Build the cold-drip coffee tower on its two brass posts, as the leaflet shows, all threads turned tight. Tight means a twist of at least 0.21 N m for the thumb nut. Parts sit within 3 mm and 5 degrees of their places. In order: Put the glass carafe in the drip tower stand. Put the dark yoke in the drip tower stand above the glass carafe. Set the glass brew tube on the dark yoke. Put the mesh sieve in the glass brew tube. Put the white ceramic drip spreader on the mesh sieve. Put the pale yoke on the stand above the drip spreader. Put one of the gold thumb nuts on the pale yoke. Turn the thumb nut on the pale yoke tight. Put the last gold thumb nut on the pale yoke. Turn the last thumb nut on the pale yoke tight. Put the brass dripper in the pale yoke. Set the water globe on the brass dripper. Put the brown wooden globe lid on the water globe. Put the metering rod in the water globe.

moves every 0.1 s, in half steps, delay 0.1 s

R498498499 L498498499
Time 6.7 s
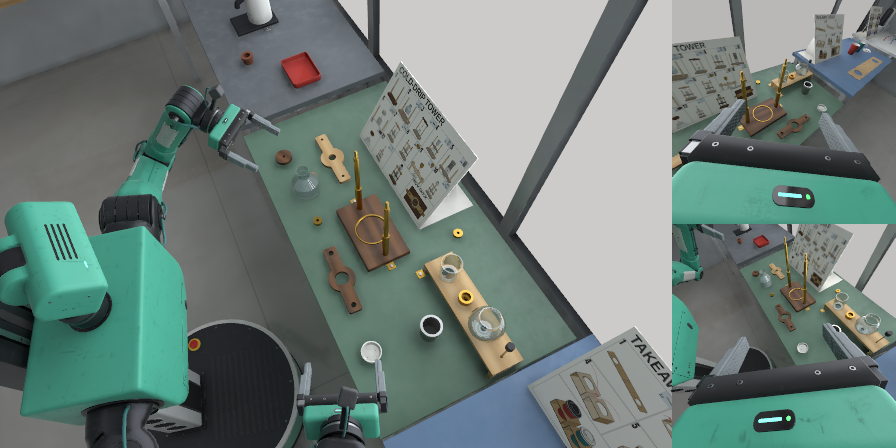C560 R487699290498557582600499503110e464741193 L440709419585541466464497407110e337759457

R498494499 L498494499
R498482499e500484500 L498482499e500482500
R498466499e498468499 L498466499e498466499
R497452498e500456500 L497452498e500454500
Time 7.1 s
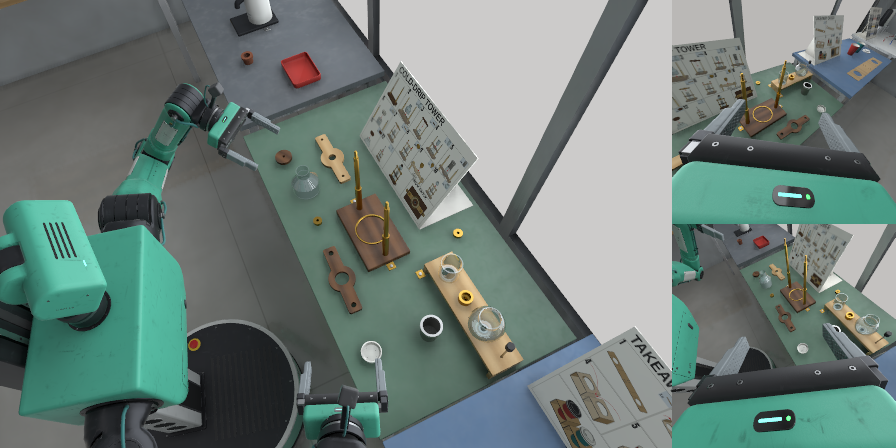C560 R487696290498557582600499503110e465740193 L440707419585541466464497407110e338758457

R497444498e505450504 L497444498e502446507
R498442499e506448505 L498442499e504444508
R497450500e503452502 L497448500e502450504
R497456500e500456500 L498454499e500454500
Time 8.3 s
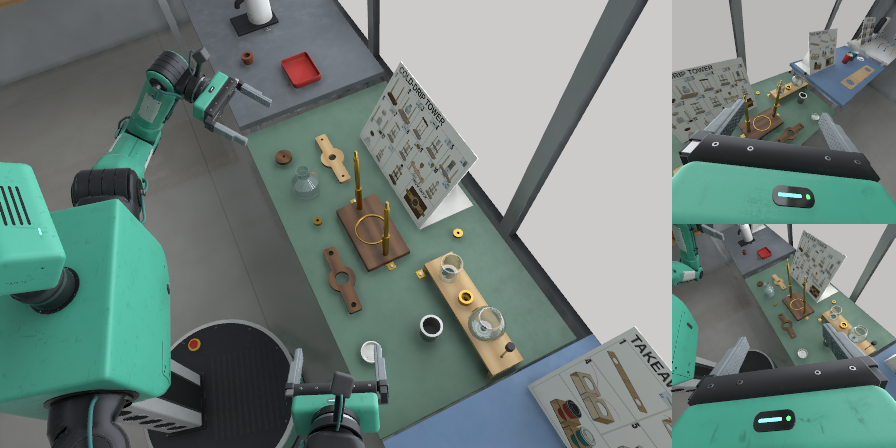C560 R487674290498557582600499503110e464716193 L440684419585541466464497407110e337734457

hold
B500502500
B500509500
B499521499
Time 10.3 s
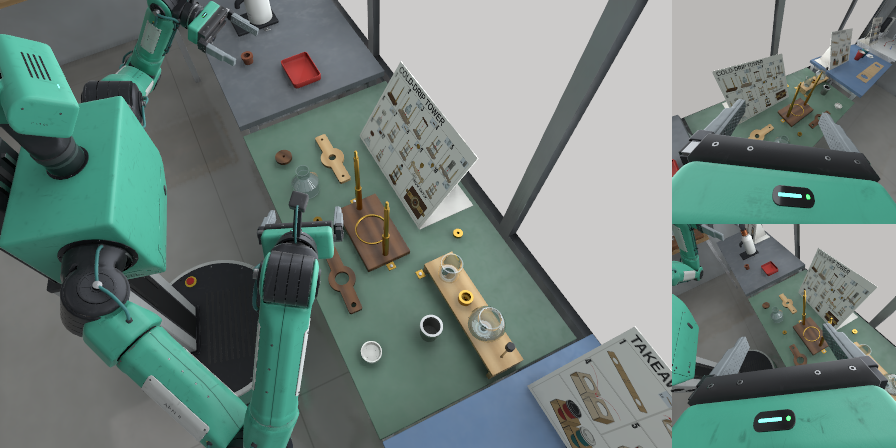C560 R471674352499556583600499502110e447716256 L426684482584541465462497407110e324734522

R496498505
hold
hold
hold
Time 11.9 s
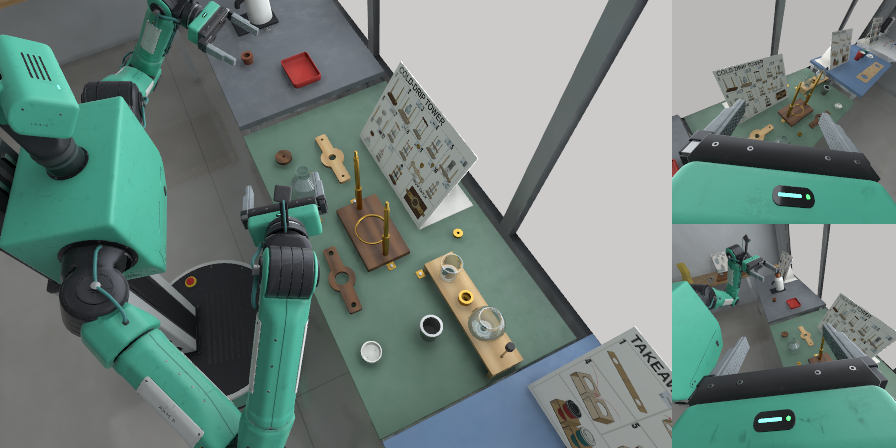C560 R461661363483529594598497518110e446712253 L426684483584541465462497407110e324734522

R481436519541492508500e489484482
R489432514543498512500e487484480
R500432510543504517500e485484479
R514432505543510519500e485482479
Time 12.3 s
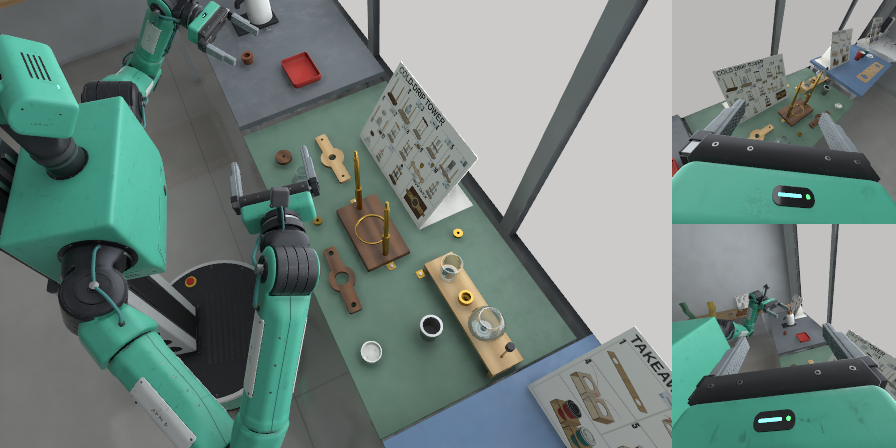C560 R459648367479499598598497521110e443708248 L426684483584541464462497407110e324734522

R531436498543516522500e482482477
R549442491542524524500e483484480
R566454484539532529500e479482477
R584472477533538532500e478482476
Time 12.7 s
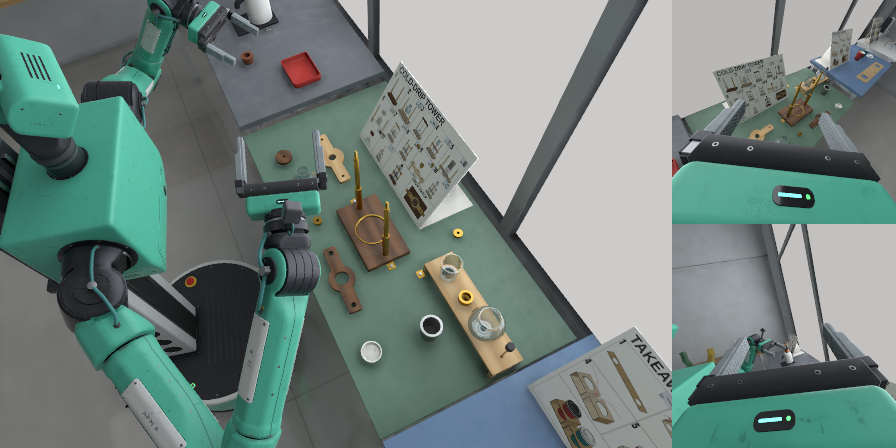C560 R467635366495468595599509508110e440704244 L426684483584541465462497407110e324734522

R600490469525544536500e478480476
R611514460519550539500e478480479
R614540453509556542500e477482478
R613564442502558544500
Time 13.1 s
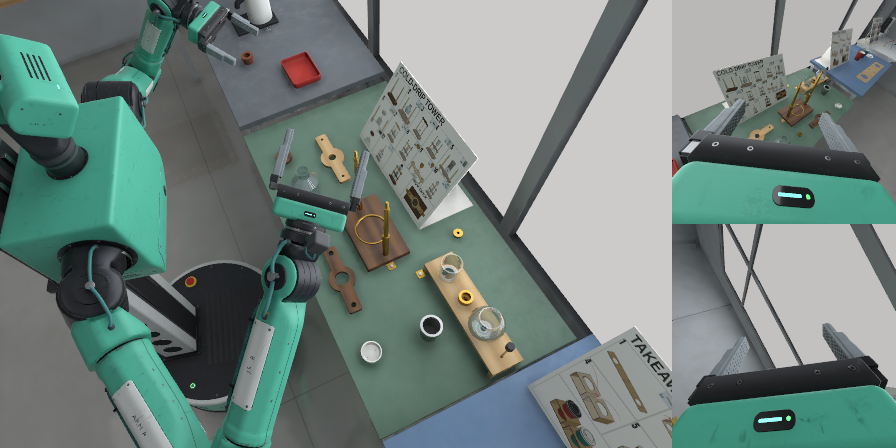C560 R489635359536456583591535479110e435700239 L426684483584541465462497407110e324734522

R614596430492562551500e472478477
R598618421484560553500e474480481
R579636414475558554500e474480481
R556650407470554555500e473480480
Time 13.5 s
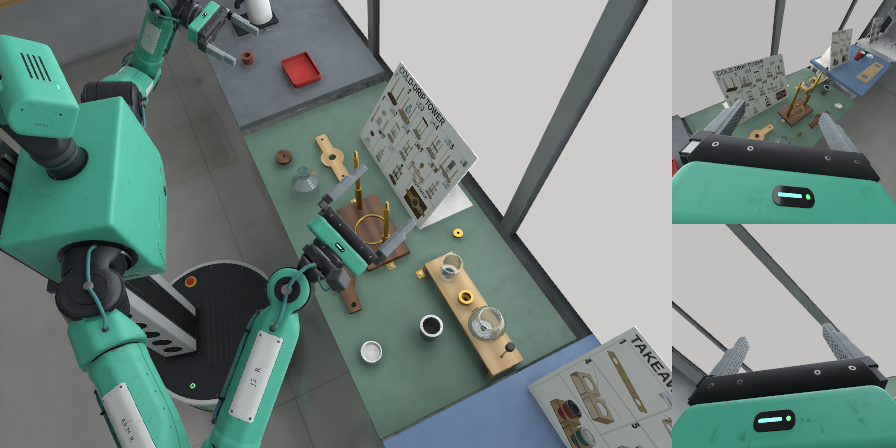C560 R511657344578483560557559443110e429696234 L426684483584541465462497407110e324734522

R532660399463550557500e475484484
R506664398460544560500e476486485
R485668399458538566500e483488490
R473676413461532573500e502494501
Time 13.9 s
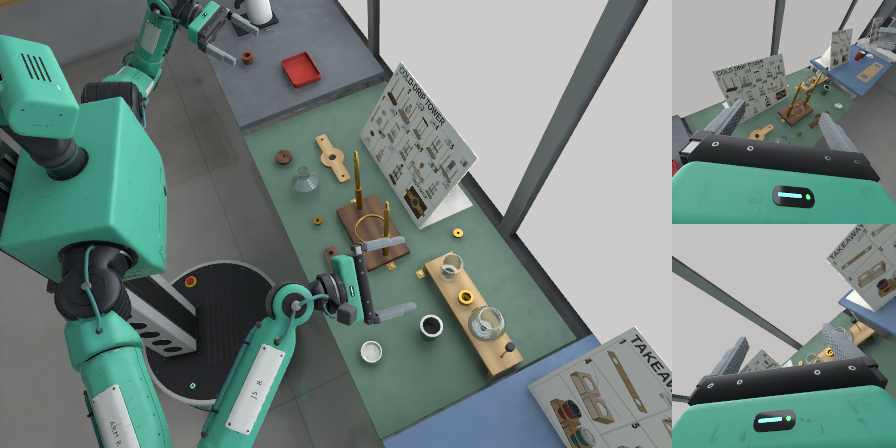C560 R516691323591531528507554416110e423692229 L426684483584541465462497407110e324734522

R470688446469524582500e531508518
R479676492483516580500e562524541
R487652525492510571500e575528553
R486626542498508560500e573528556
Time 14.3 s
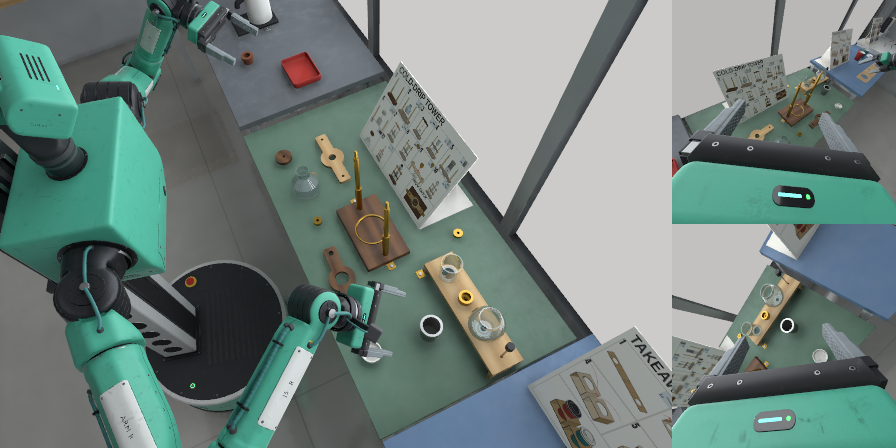C560 R511728315561579506470530410110e427694232 L426684483584541465462497407110e324734522

R480602545499506552500e562526554
R476586542498504546500e553524549
R474576538497504540500e549524551
R474562535497502535500e541520545
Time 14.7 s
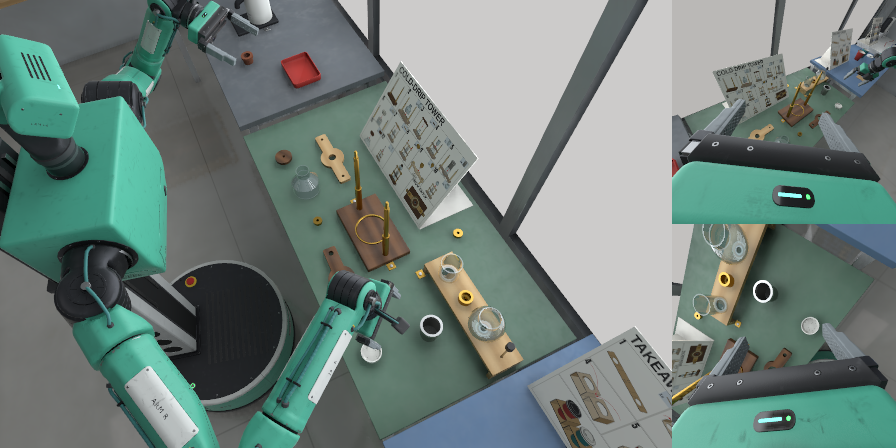C560 R507750324528596503457516411110e441699244 L426684483584541465462497407110e324734522

R475552531497502530500e535514541
R477542525497502525500
R480532520497502520500
R484522515498500516500
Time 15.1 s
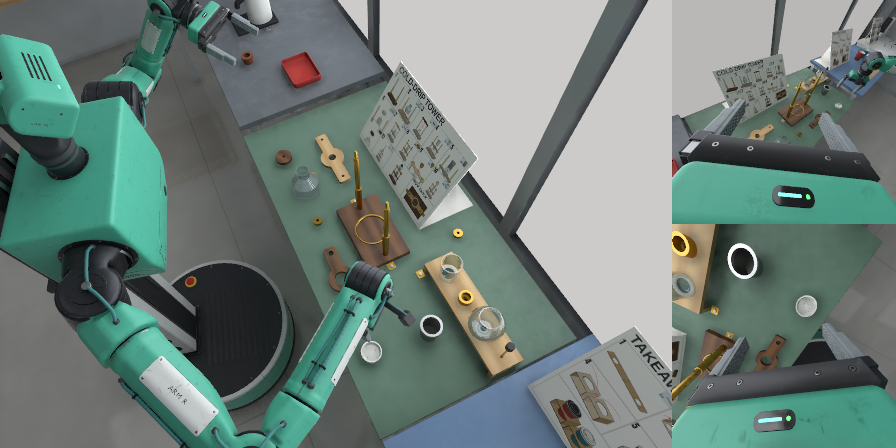C560 R503761331507600501454504411110e448703252 L426684483584541465462497407110e324734522

R487516510499500512500
R492508507
R496502502
R497498500500500500500
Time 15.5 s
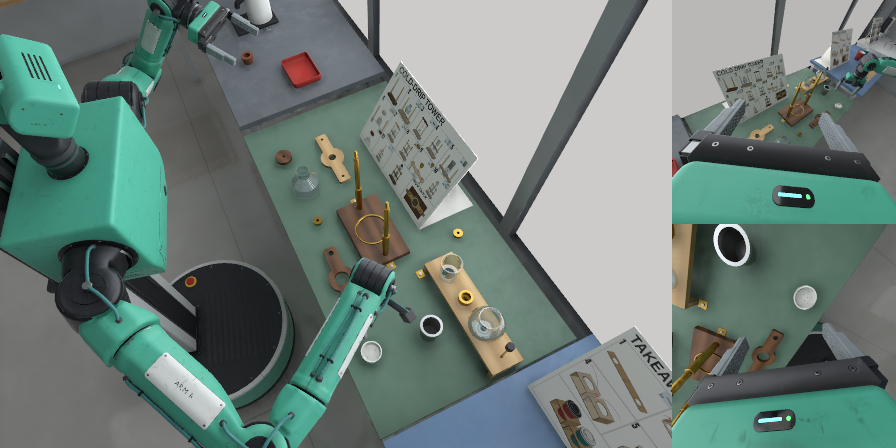C560 R501764333500600500454500411110e451705256 L426684483584541465462497407110e324734522

R498498499
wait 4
R497496498
hold
hold
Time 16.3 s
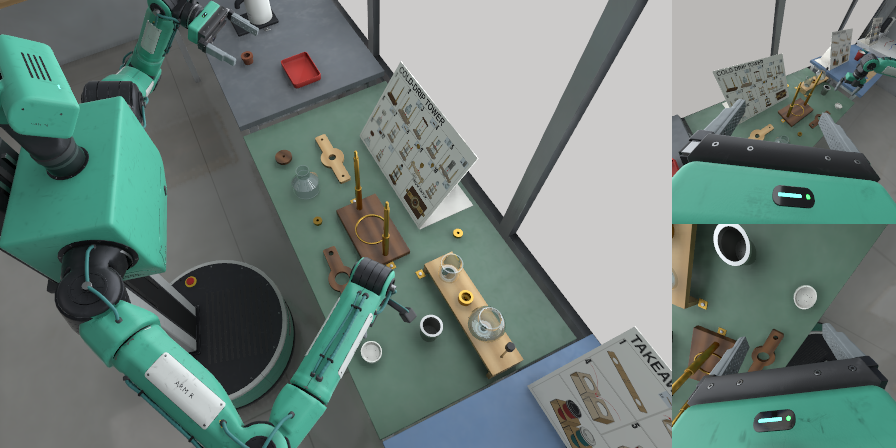C560 R501764333500600500454500411110e451705256 L426684483584541465462497407110e324734522

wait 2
L500498493500504497500
L503496482499508494500
L509494472496514492500e503500502
L511490461494518488500e503500502
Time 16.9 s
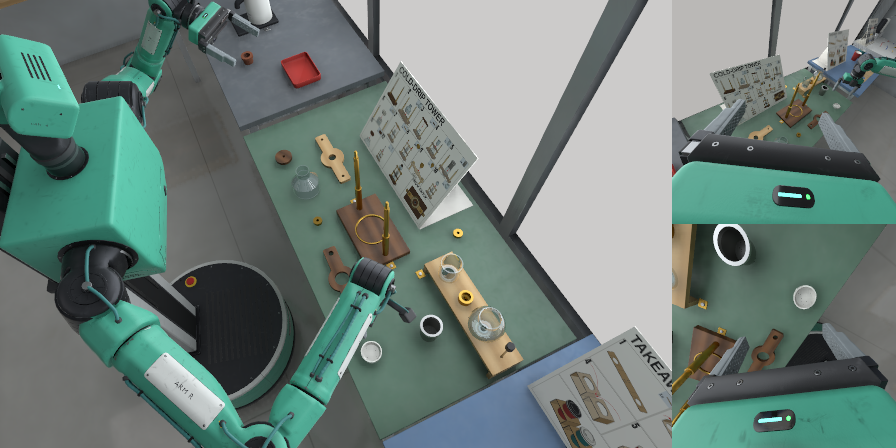C560 R501764333500600500454500411110e451705255 L426684481584539462460497409110e324735522

L513486452493522482500e506502499
L515480446489526477500e508506499
L515476439486528475500e510506500
L516474437481528471500e511508498
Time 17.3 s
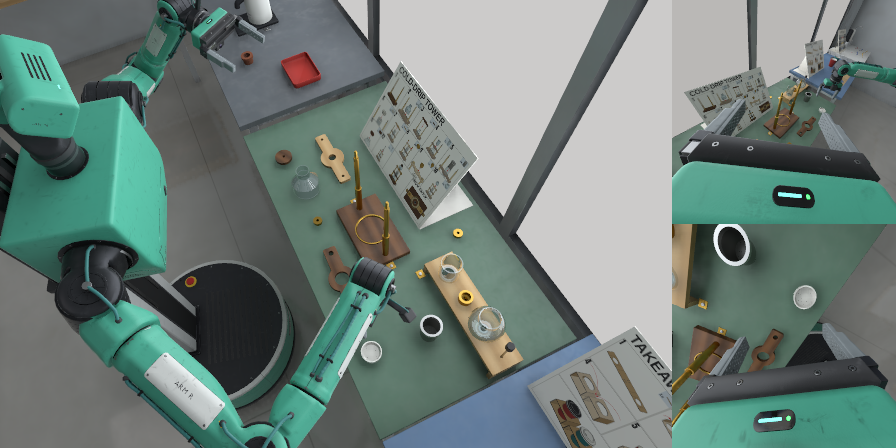C560 R501764333500600500454500411110e451705255 L430682472580527447446498416110e325735522

L517468440477526468500e512510497
L516464447472520467500e514512495
L518462456468514466500e515512496
L522464467465508467500e515514496
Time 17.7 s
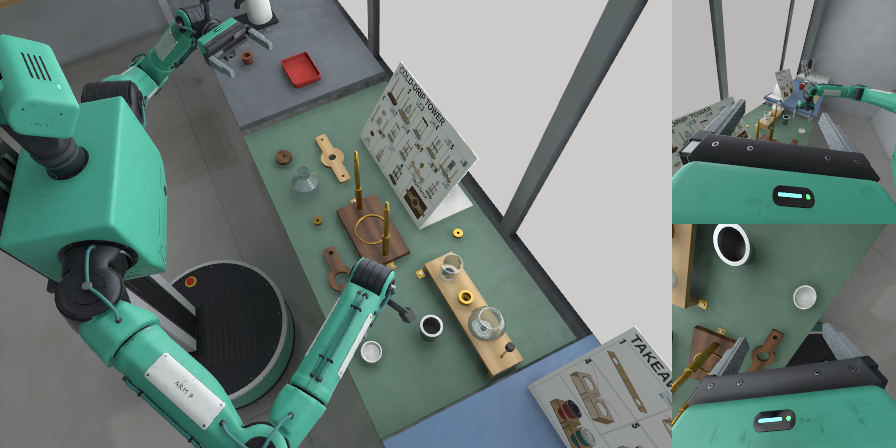C560 R501764333500600500454500411110e451705255 L434676460572500431431499428110e328737521

L529470481461500471500e516514495
L536478495458492476500e516514495
L546494509457482483500e518514493
L555514520460474493500e518514493
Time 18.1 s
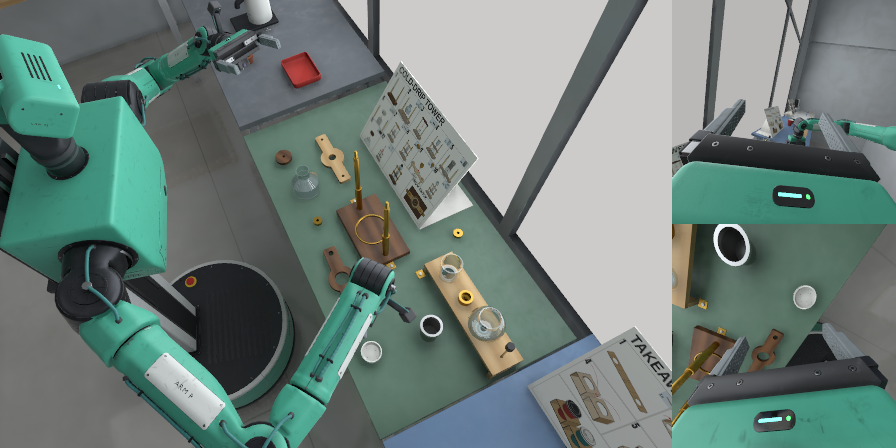C560 R501764333500600500454500411110e450705255 L441669455568466435429494429110e331739520

L561538528465466504500e519514494
L565566530471460516500
L564590528478458526500e517510497
L559614524485458534500e518510496
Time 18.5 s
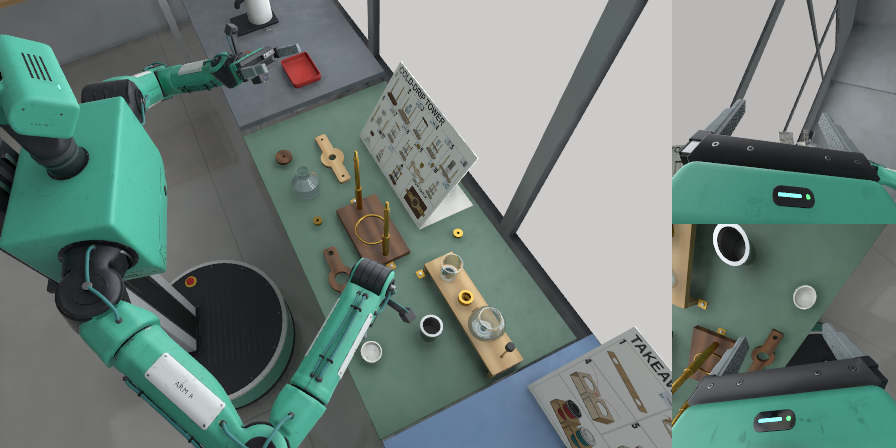C560 R501764333500600500454500411110e450705255 L454677461581454463448473419110e334742519

L550636517492460544500e518508496
L534654508501464553500e516504499
L517662497509470559500e516504499
L500668490515476561500e517504500
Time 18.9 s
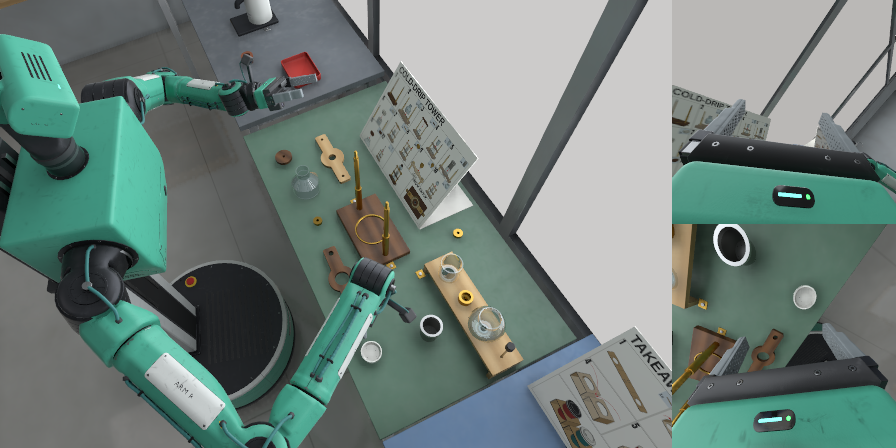C560 R501764333500600500454500411110e450705255 L465705464598480492484458411110e337745517

L483662485518484560500e517502500
L469656482519488561500e516502502
L455640480522494558500e516502499
L447626478521500555500e514504498
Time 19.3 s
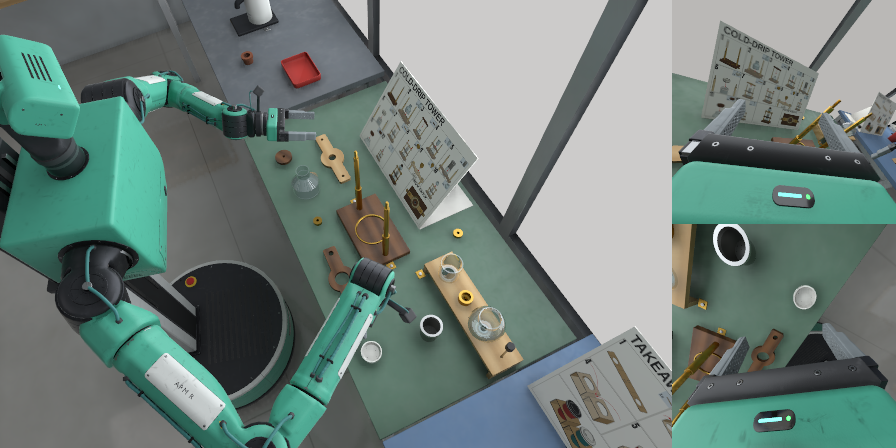C560 R501764333500600500454500411110e450705255 L463740462597523506514469406110e340746517

L444608481520502550500e514506498
L447586484518504543500e514504498
L452568484515506536500
L458554489511506528500
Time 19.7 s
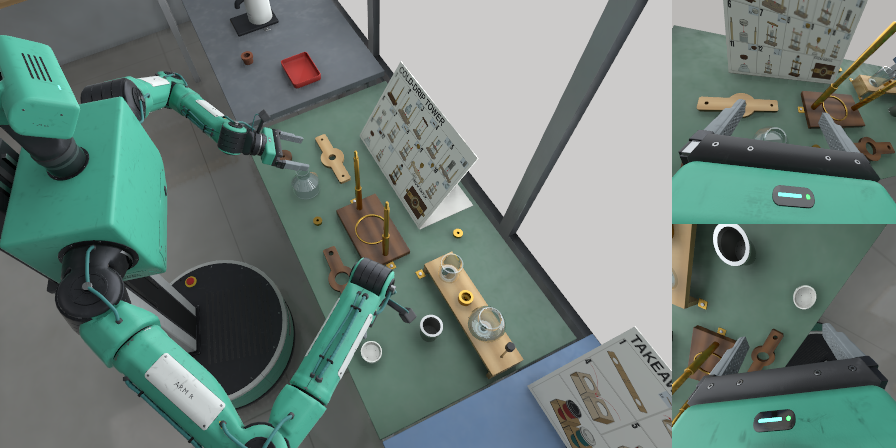C560 R501764333500600500454500411110e450705255 L452764458583554512521490403110e341747517

L470536493507504520500
L481518496506502512500
L492506497502500504500
hold
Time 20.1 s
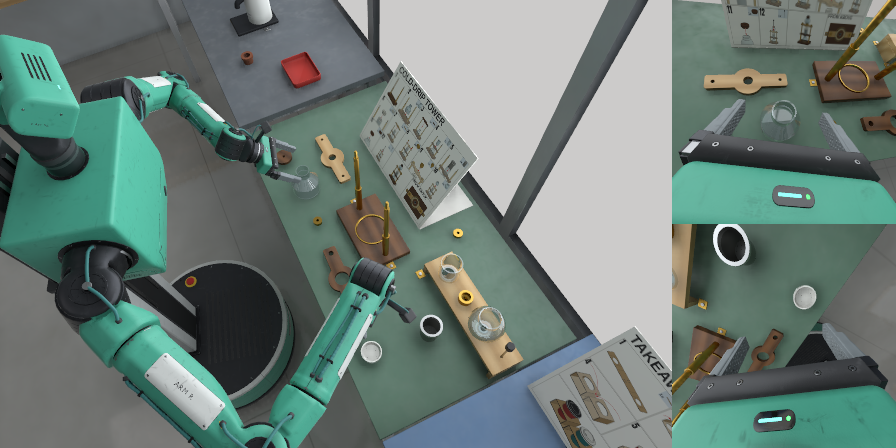C560 R501764333500600500454500411110e450705255 L445773456574566514518500402110e342747517

hold
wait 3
L497496500
hold
hold
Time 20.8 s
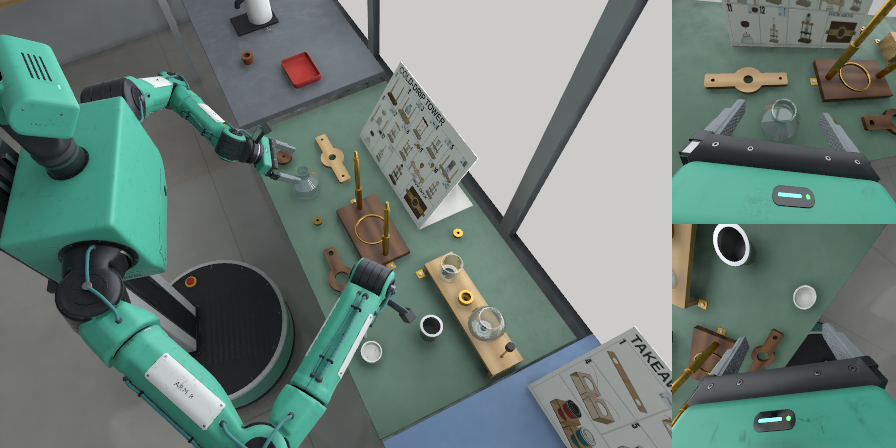C560 R501764333500600500454500411110e450705255 L445773456574566514519500402110e342747516

L497498500
hold
L500500500500500500460
L513512500500500500460
L523526499500500500473
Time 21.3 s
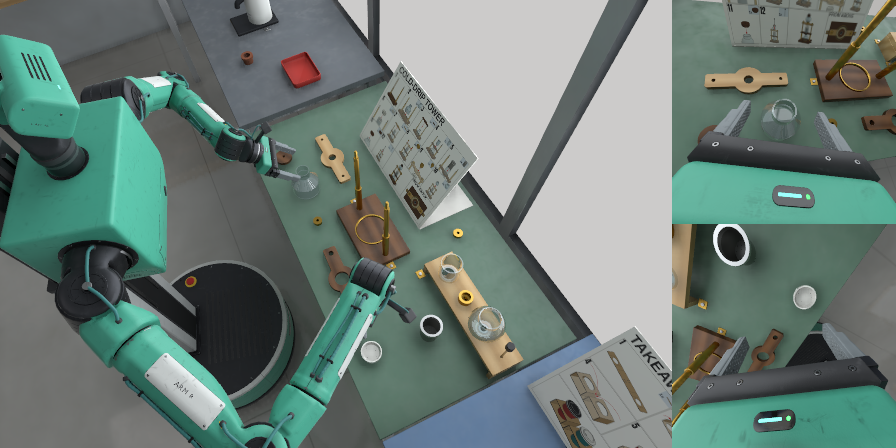C560 R501764333500600500454500411110e450705255 L445773456574566514519500402084e342747517

L523534499
L516536499
L509534502
L506528502
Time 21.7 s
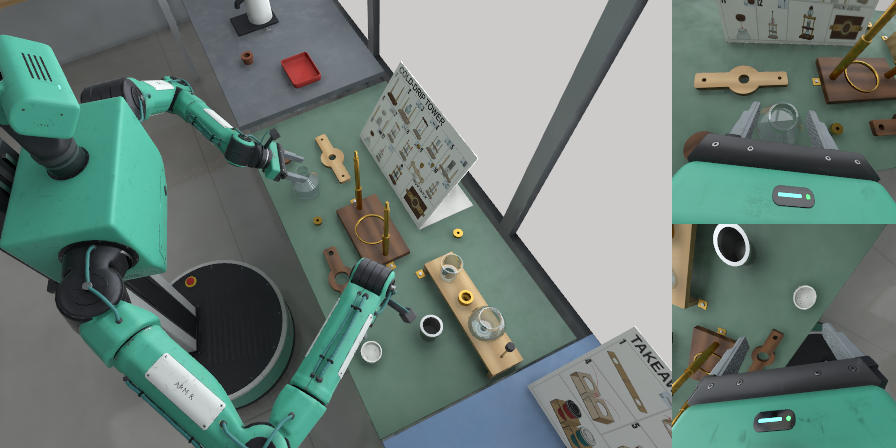C560 R501764333500600500454500411110e450705255 L450780457573566514519500402068e344750514

L504516501
hold
hold
L497498500500500500465
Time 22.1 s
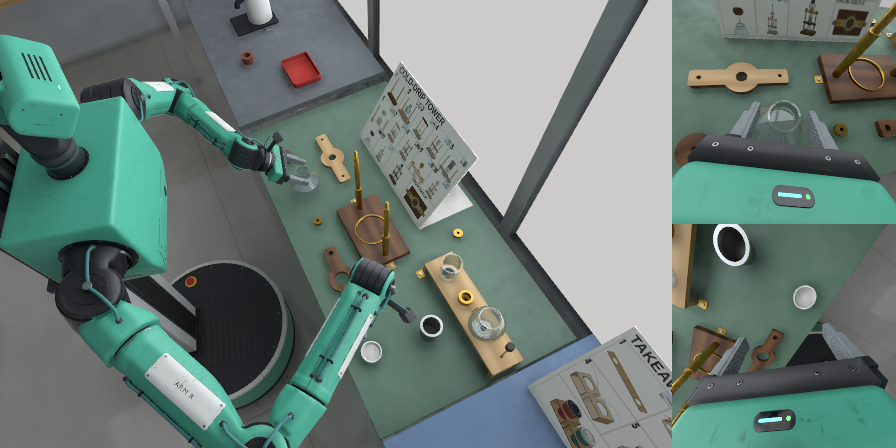C560 R501764333500600500454500411110e450705255 L451784457574566514519500402068e344751513

hold
hold
hold
L497496500
L497486500
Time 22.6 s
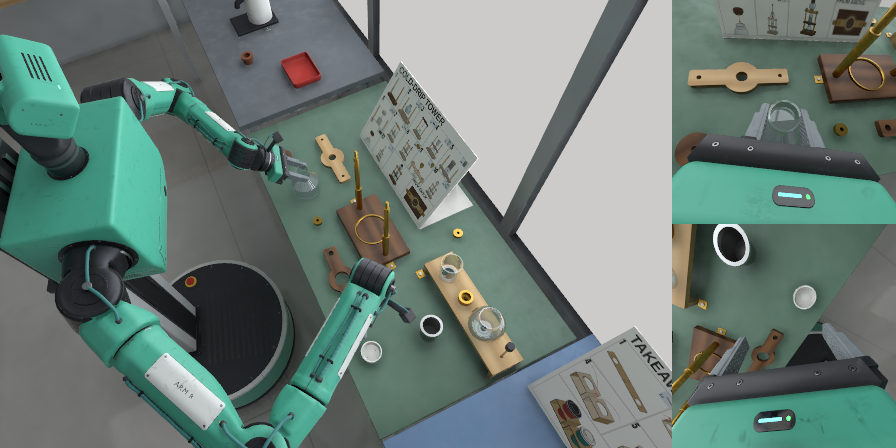C560 R501764333500600500454500411110e450705255 L451784457573566514519500402043e344751513

L498476499
L500466500
L500462500
L500462500
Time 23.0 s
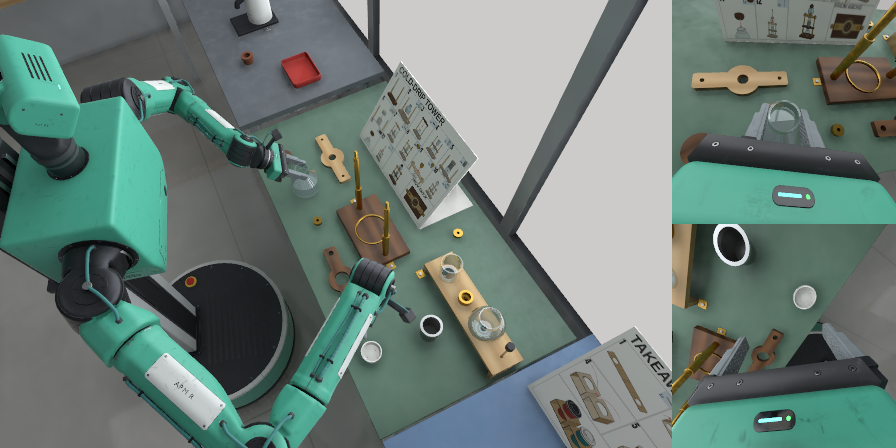C560 R501764333500600500454500411110e450705255 L451780457573567514519500402043e345750514

L498468499
L497480500
L497492500
hold
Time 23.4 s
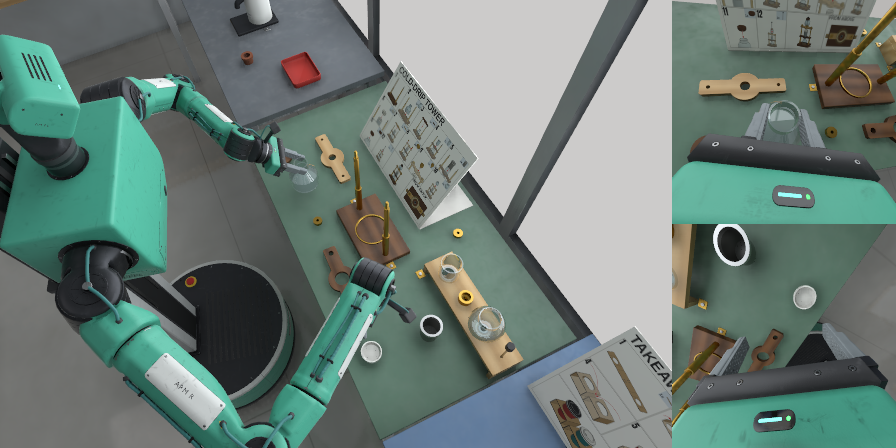C560 R501764333500600500454500411110e450705255 L451774457573567514519500402043e347749515

hold
L509494482e517522480
L520492463e536542462
L534490443500502500500e558554446
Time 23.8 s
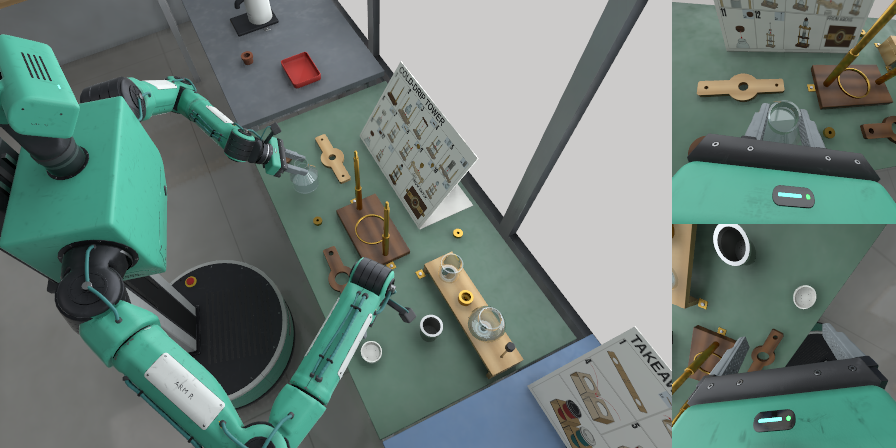C560 R500764333500600500454500411110e450705255 L452773455573566514519500402043e348750514

L545488429
L549486417
L551484411498502499500
L552484409
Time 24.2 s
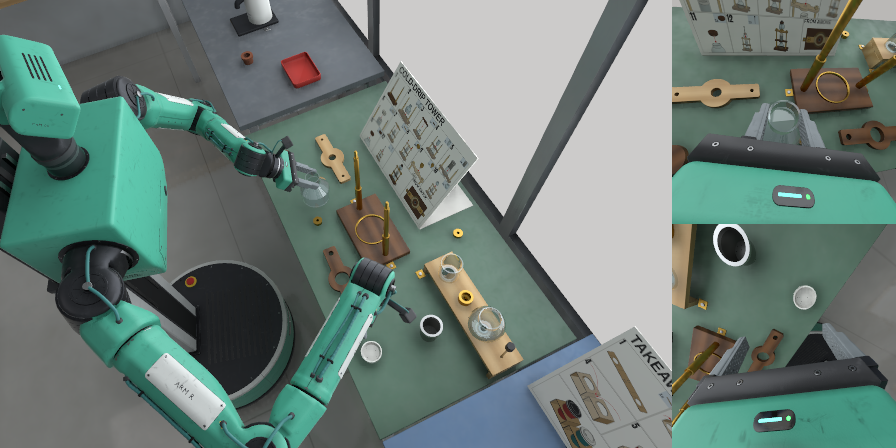C560 R501764333500600500454500411110e450705255 L462771439573567513518500402043e362762501

L554484410500502500500e584532413
L555484409500502500500e581524411
L555484409e579514414
L556486417500502497500e573506422
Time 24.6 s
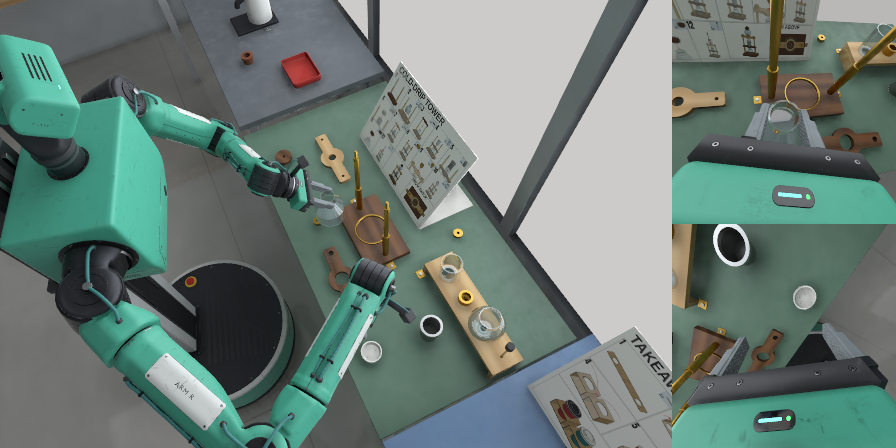C560 R501764333500600500454500411110e450705255 L475768420574567512517500401043e380769483

L558488431e564498433
L564490458498502499500e556490454
L568494486500502500500e546484474
L564500510500502500500e535484493
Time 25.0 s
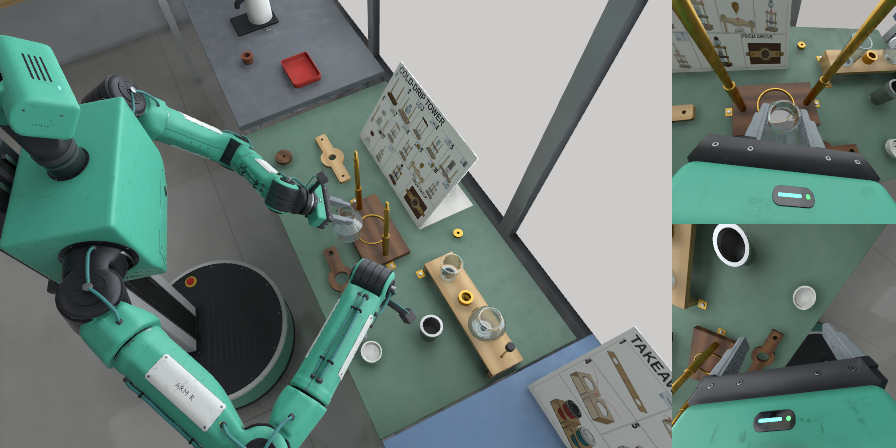C560 R501764332500600500454500411110e450705255 L488767407574566512516500401043e395769468

L559502524e526484505
L551504528e520486507
L544508525
L527512515
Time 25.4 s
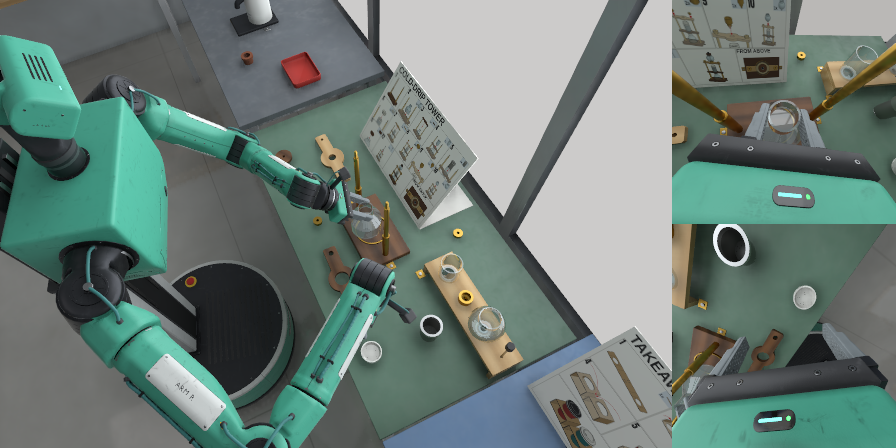C560 R501764333500600500454500411110e450705255 L501768412574566511515500401043e401766468

L510514507
L498514503
L498512503
L498508503
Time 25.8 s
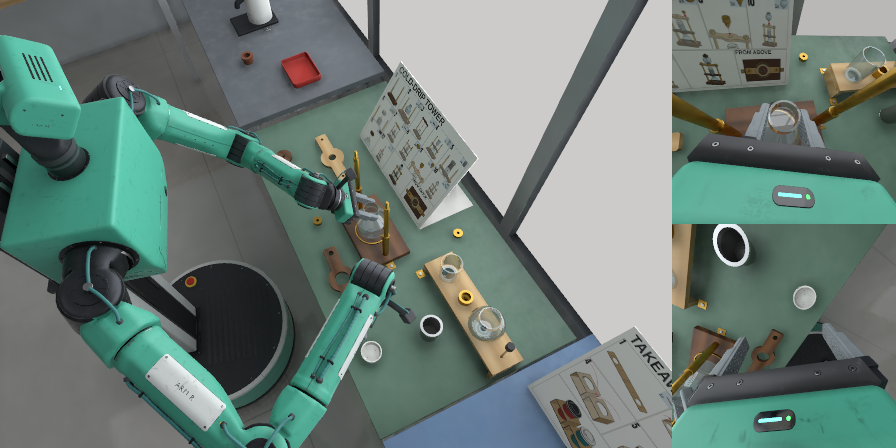C560 R501764333500600500454500411110e450705255 L504771413574566511515500401043e401765468

hold
L497498500
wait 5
L496496502
hold
hold
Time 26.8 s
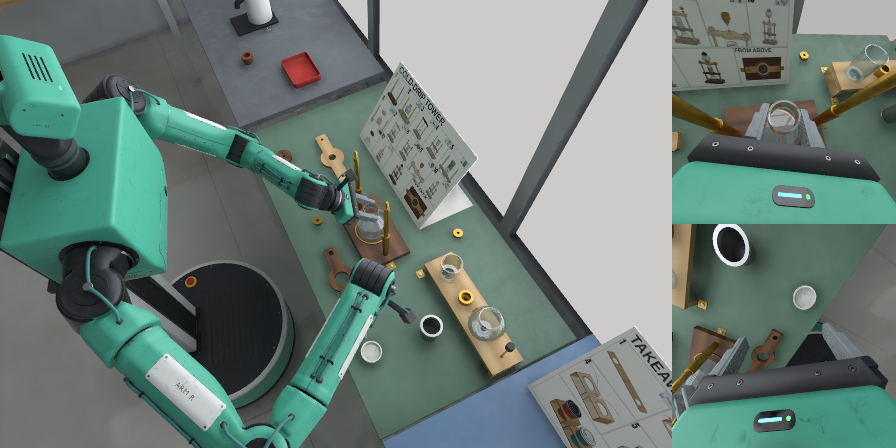C560 R501764333500600500454500411110e450705255 L504772413574566511515500401043e400765469

L498498503
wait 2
L499504502
L498510503
L499512504
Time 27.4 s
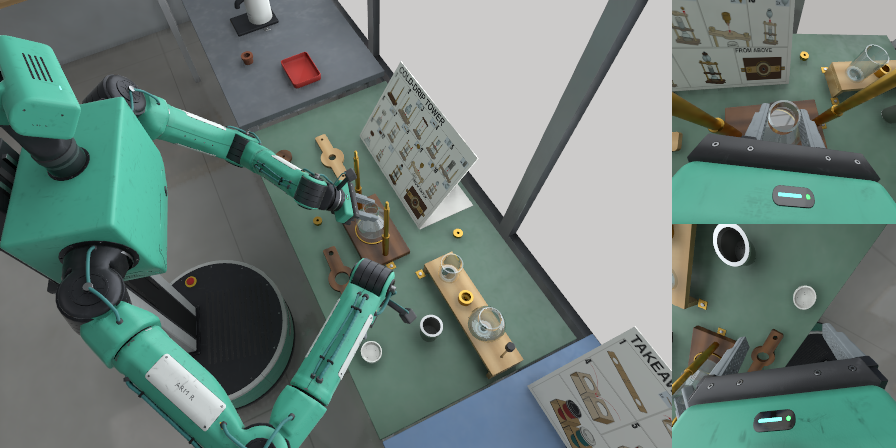C560 R501764333500600500454500411110e450705255 L504773413574566511515500401043e400766469

L499512504
L499514502
L499514502
L499514502
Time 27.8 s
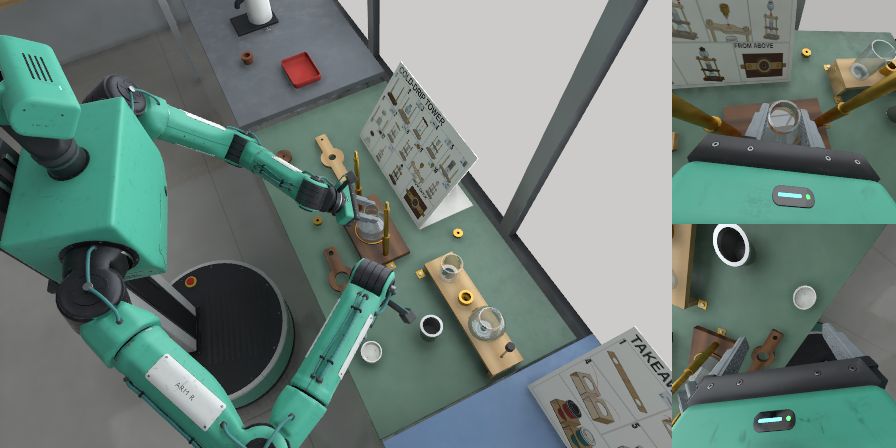C560 R501764333500600500454500411110e450705255 L504776414574566511515500401043e399766469

L497514500
hold
L497502500
hold
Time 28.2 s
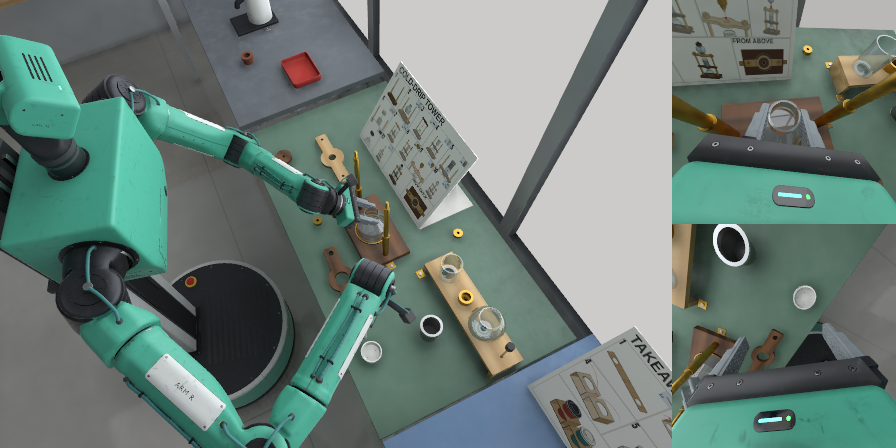C560 R501764333500600500454500411110e450705255 L504779414574566512515500401043e398767469

hold
hold
R487510520500500500494 L497502500500500500519
R477524541 L493502500
R466538562 L474494498
